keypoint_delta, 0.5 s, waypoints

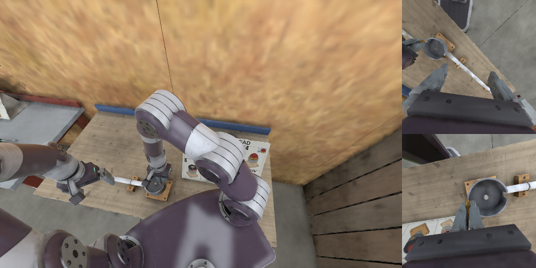R -181 732 252, -3 99 -17, -98 0 18, 10. L -375 563 173, 0 100 0, -91 0 -41, 94. Base. Camera 886, 0 81 58, 100 0 0

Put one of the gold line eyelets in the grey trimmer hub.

R501507498490499502509499498 L500500500 B500500500
